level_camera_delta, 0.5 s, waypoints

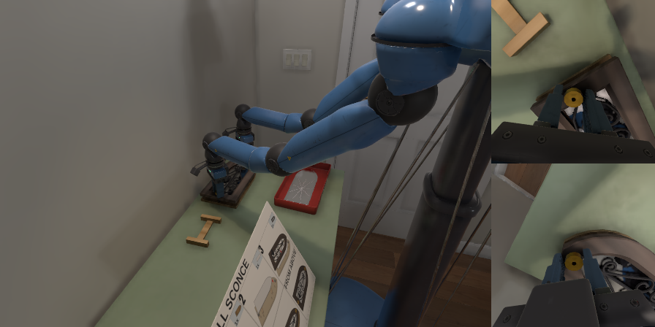R -30 707 1213, 0 100 0, 44 0 -90, 31. L -137 706 937, 0 100 0, -43 0 90, 32. Base. Camera 766, -2 53 85, 100 4 0

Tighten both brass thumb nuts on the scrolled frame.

R500500499500379500500 L499500500500379500499 B500500500
